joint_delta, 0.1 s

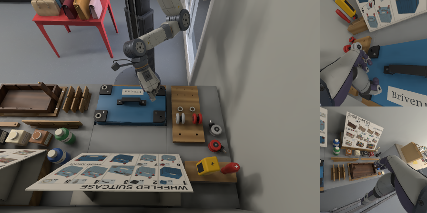R joints 114 10 -87 110 -102 95 -81, 446 68 466, 0 0 -100, 100 0 0, 96, tips 15 -12 123, 21 106 124, 4 106 125, -13 107 122, -28 104 102. L joints -24 21 14 122 -10 -89 69, 321 457 73, -1 0 -100, -30 -95 0, 25, tips 16 -19 106, 16 -74 108, 6 -44 74, -10 -41 66, -21 -39 60. Torso joints 820. Base. Camera 618 762 723, -38 -30 -87, -63 78 1

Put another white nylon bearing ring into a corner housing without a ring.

L488507584465534504512500t500500500i500500500m500500500r500500500l500500500 B500500500
